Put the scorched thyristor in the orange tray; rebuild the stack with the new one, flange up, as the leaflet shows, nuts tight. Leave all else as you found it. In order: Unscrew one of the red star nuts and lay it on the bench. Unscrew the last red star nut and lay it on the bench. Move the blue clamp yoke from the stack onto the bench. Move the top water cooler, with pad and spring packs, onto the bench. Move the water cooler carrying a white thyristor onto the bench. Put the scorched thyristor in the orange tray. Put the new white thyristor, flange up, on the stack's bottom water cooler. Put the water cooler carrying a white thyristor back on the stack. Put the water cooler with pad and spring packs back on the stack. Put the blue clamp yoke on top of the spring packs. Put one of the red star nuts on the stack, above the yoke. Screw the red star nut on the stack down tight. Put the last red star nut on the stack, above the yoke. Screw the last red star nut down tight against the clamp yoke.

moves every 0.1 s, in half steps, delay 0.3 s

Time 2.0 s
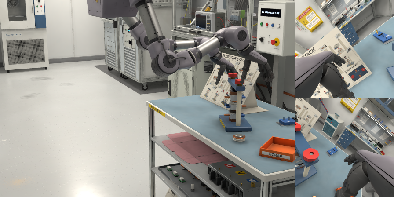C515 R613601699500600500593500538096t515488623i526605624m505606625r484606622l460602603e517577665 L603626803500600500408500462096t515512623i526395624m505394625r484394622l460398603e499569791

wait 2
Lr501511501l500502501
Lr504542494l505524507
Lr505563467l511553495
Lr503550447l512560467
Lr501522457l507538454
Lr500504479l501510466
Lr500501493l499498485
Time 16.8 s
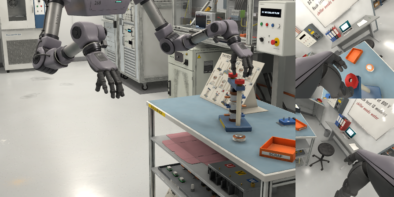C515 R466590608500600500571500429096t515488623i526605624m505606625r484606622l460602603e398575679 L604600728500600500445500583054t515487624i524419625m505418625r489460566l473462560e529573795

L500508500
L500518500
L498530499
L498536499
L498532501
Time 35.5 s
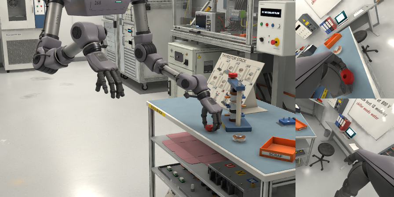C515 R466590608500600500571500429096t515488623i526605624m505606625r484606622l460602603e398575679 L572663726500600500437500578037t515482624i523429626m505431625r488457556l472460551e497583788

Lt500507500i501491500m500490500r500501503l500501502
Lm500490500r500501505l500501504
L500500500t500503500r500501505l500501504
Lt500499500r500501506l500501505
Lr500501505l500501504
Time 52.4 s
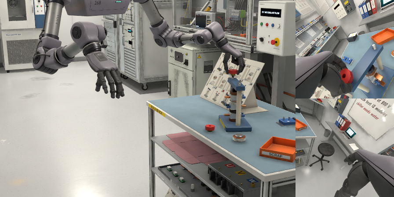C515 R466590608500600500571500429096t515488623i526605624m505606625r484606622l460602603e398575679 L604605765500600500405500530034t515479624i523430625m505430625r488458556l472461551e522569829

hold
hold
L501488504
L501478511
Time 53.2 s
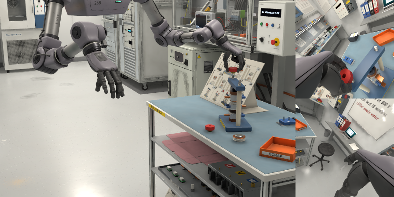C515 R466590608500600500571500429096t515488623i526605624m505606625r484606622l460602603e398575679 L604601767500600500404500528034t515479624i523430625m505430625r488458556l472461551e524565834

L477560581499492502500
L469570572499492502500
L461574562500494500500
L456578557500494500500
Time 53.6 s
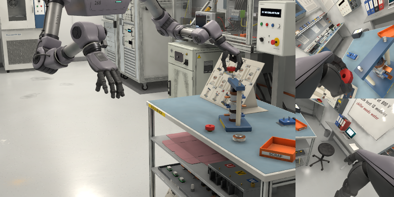C515 R466590608500600500571500429096t515488623i526605624m505606625r484606622l460602603e398575679 L603607782500600500403500523034t514479624i523430625m505430625r488458556l472461551e524551852

L455578554500492500500
L455580552500492500500
L453582552500494500500
L454580550500494500500
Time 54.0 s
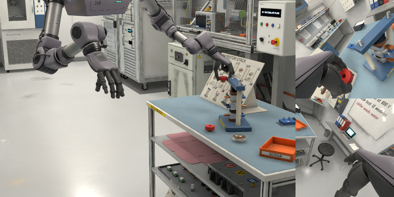C515 R466590608500600500571500429096t515488623i526605624m505606625r484606622l460602603e398575679 L594623795500600500402500518034t514479624i523430625m505430625r488458556l472461551e513552857

L456580550500494500500
L455582552500494500500
L459582547500494500500
L468578535500494500500
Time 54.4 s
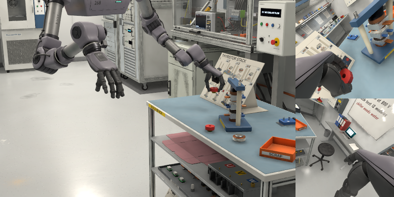C515 R466590608500600500571500429096t515488623i526605624m505606625r484606622l460602603e398575679 L585641806500600500401500513034t514479624i523430625m505430625r488458556l472461551e501557855

L480568520t503480495r500499499l500499500
L492550508
L499528504
L500514500
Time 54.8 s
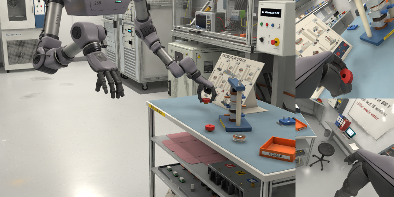C515 R466590608500600500571500429096t515488623i526605624m505606625r484606622l460602603e398575679 L576658816499600500400499509034t514479624i523430625m505430625r488458556l472461551e494564849

hold
hold
hold
L500502500t501490498i500506499m500505499
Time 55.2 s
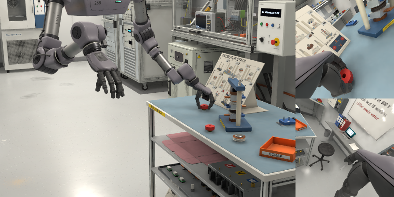C515 R466590608500600500571500429096t515488623i526605624m505606625r484606622l460602603e398575679 L576664816500600500400500509034t515479624i523430625m505430625r488457555l472460551e494566846

Lt501500500i500501500m500501500
Lt500501500i500499500m500499500
Li500499500m500499500
Lt500500499i500499500m500499500
Lt500501500i500499500m500499500
Lt500504500i501495500m500494500r500500501
Lt500507501i501492500m500490500r500502505l500501504
Lt500505500m500493500r500501505
Lr500501505l500501504
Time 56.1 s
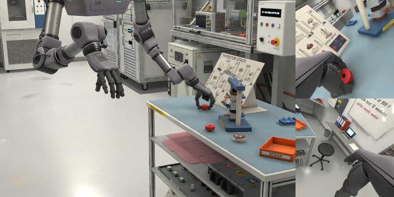C515 R466590608500600500571500429096t515488623i526605624m505606625r484606622l460602603e398575679 L576664816500600500400500509039t515482624i523427625m505428625r488457555l472460551e494567846

Lr500501505l500501504
Lr500501505l500501504
L500492500t500501500i500499500m500499500r500501504l500501503
L500478500
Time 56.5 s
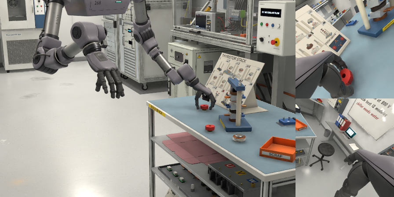C515 R466590608500600500571500429096t515488623i526605624m505606625r484606622l460602603e398575679 L576664816500600500400500509052t515487624i523420625m505420625r488458561l473461555e494567846

L505458497
L511434490
L519418476500498500500t500501500i500498500m500499500
L529410460
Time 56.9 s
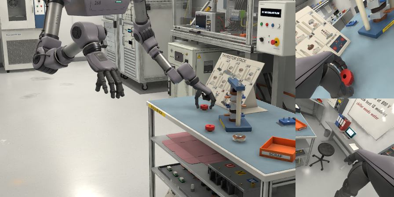C515 R466590608500600500571500429096t515488623i526605624m505606625r484606622l460602603e398575679 L576661816500600500400500509053t515488624i524419625m505419625r489460566l473462559e494564849

L535412451500498500500i500499500m500499500
L540412449500498500500
L540412449500498500500
L541412447500498500500
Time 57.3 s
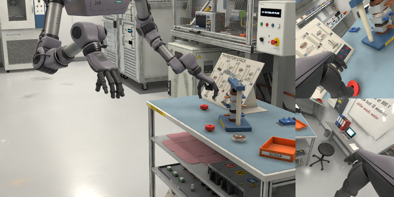C515 R466590608500600500571500429096t515488623i526605624m505606625r484606622l460602603e398575679 L581643810500600500400500508055t515488624i524418625m505418625r489460566l473462559e501556857

L539412444500498500500
L540414442500496500500
L537422437
L538428427500498500500
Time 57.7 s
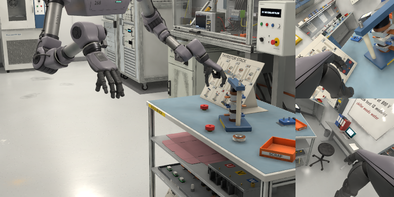C515 R466590608500600500571500429096t515488623i526605624m505606625r484606622l460602603e398575679 L589624798500600500400500506056t515488624i524418625m505418625r489460566l473462559e513551858

L534444416500496500500
L529460406500496500500
L522476398500496500500
L520490393500496500500
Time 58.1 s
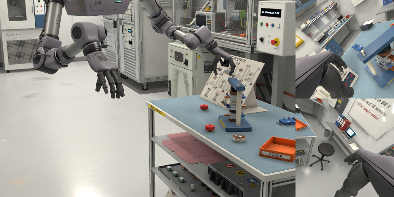C515 R466590608500600500571500429096t515488623i526605624m505606625r484606622l460602603e398575679 L598608784500600500400500504056t515488624i524418625m505418625r489460566l473462559e519560845

L515500396502496501500
L511506402502496499500
L509506418
L506504446501498498500
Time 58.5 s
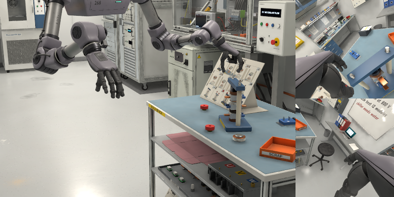C515 R466590608500600500571500429096t515488623i526605624m505606625r484606622l460602603e398575679 L602604762499600499400499500056t515488624i524418625m505418625r489460566l473462559e518577811

L506502470
hold
hold
hold
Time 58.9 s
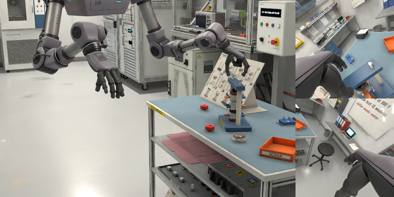C515 R466590608500600500571500429096t515488623i526605624m505606625r484606622l460602603e398575679 L604604747500600500400500498056t515488624i524418625m505418625r489460566l473462559e516579793

hold
hold
L500512500
L498524499
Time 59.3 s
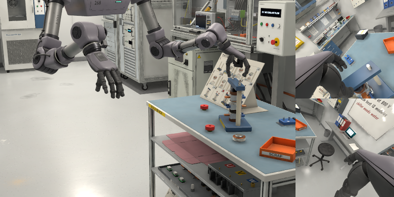C515 R466590608500600500571500429096t515488623i526605624m505606625r484606622l460602603e398575679 L604605747500600500400500498056t515488624i524418625m505418625r489460566l473462559e516579793

L498538499
L500544500
L500542500
L500530500498500499500
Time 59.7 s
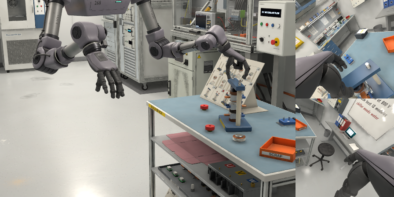C515 R466590608500600500571500429096t515488623i526605624m505606625r484606622l460602603e398575679 L604608747500600500400500498056t515488624i524418625m505418625r489460566l473462559e516579793

L500516500
hold
hold
Lt500498500i500502500m500502500
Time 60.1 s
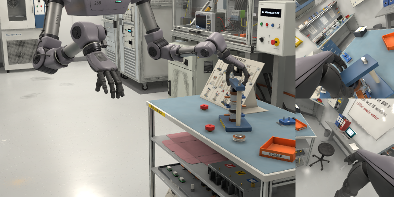C515 R466590608500600500571500429096t515488623i526605624m505606625r484606622l460602603e398575679 L604616747500600500400500498056t515488624i524418625m505418625r489460566l473462559e514580793

Lt500494500i500505500m500505500
hold
Lt500495500i500505500m500505500
Lt500496500i500505500m500505500
Li500505500m500505500
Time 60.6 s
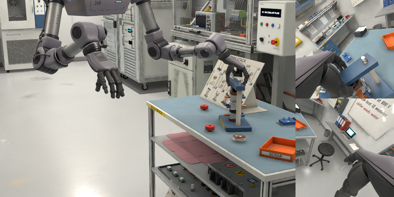C515 R466590608500600500571500429096t515488623i526605624m505606625r484606622l460602603e398575679 L604616747500600500400500498049t515485624i523421625m505421625r489460566l473462559e513580793

Lt500497500i500505500m500505500
Lt500496500i500505500m500505500
Lt500501500i500505500m500501500
Lt501493499i500503499m500503499
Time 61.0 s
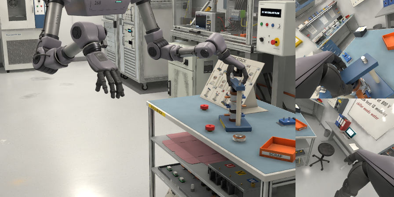C515 R466590608500600500571500429096t515488623i526605624m505606625r484606622l460602603e398575679 L604616747500600500400500498038t515481624i523428625m505428625r489460566l473462559e513580793

Lt502477494i499510497m500510496r500500498l500500498
Lt504463488i499516495m500516494r500500497
Lt504462486i499518495m500518493l500500497
Lt504462486i498520494m500520492r500500497
Lr500500497l500500498
Ll500500498
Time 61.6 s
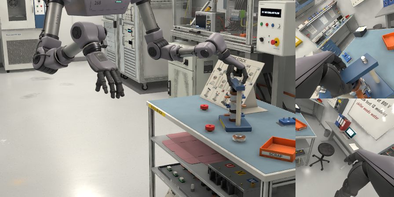C515 R466590608500600500571500429096t515488623i526605624m505606625r484606622l460602603e398575679 L604616747500600500400500498034t515479624i523430625m505429625r489460564l473462557e513580793

Lr500500497l500500498
L500498500
L500488500r500499497l500499498
L500478500
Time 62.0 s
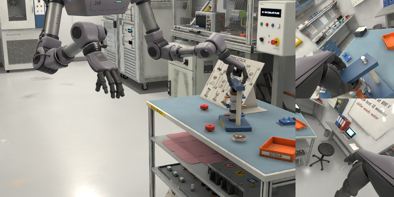C515 R466590608500600500571500429096t515488623i526605624m505606625r484606622l460602603e398575679 L604616747500600500400500498034t515478624i523430625m505429625r489460560l473462555e513580793

L502464501500500500500
L502454499r500499499l500499499
L502450499
L502452501
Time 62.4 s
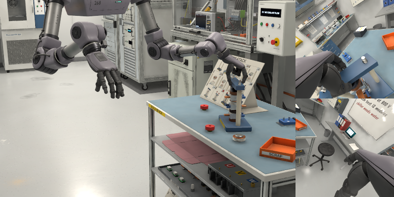C515 R466590608500600500571500429096t515488623i526605624m505606625r484606622l460602603e398575679 L604614747500600500400500498034t515478624i523429625m505429625r488459557l473461552e514580793

L495446503
L481448508
L458470518
L436498531
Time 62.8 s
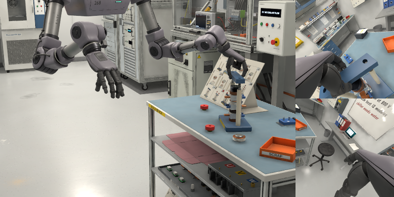C515 R466590608500600500571500429096t515488623i526605624m505606625r484606622l460602603e398575679 L603605747500600500400500498034t514478624i523429625m505429625r488458556l472461552e516579794

L425520542
L427532551
L433542559
L438552564
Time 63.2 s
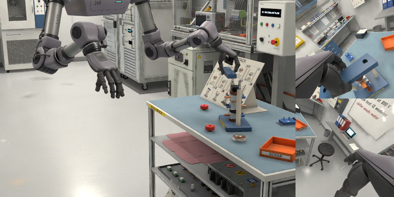C515 R466590608500600500571500429096t515488623i526605624m505606625r484606622l460602603e398575679 L593603752500600500400500498034t514478624i523429625m505429625r488458556l472461552e510581798

L447556567
L456558567
L459562568
L459564570
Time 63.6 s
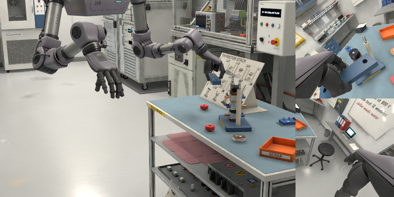C515 R466590608500600500571500429096t515488623i526605624m505606625r484606622l460602603e398575679 L578614764500600500400500498034t514478624i523429625m505429625r488458556l472461552e494581814

L458566572
L461562568
L461562568
L459564570
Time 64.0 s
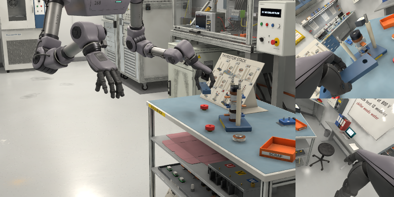C515 R466590608500600500571500429096t515488623i526605624m505606625r484606622l460602603e398575679 L569629779500600500400500498034t514478624i523429625m505429625r488458556l472461552e484575831

L458566572
L462564567
L465566561
L470566550
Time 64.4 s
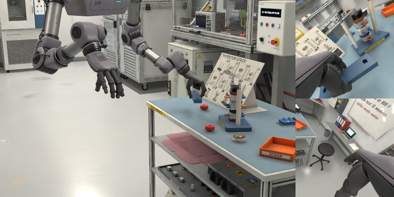C515 R466590608500600500571500429096t515488623i526605624m505606625r484606622l460602603e398575679 L560644794500600499400500498034t514478624i523429625m505429625r488458556l472461552e477569842

L481558532
L495542513
L501522502
L502508501
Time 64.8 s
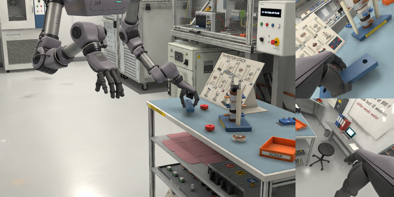C515 R466590608500600500571500429096t515488623i526605624m505606625r484606622l460602603e398575679 L553661806500600500400500498034t514478624i523429625m505429625r488458556l472461552e474566844

hold
L499500502
hold
hold
L500494500500500500500
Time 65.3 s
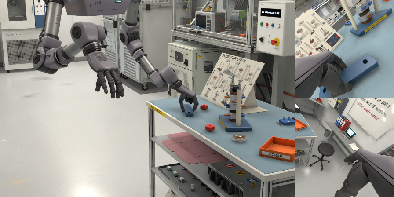C515 R466590608500600500571500429096t515488623i526605624m505606625r484606622l460602603e398575679 L553665806500600499400500498034t514478624i523430625m505429625r488458556l472461552e475568843

hold
hold
hold
L502500501t505466489i499518495m500518493r500499499l500499499
Lt502484496i499508498m500508497
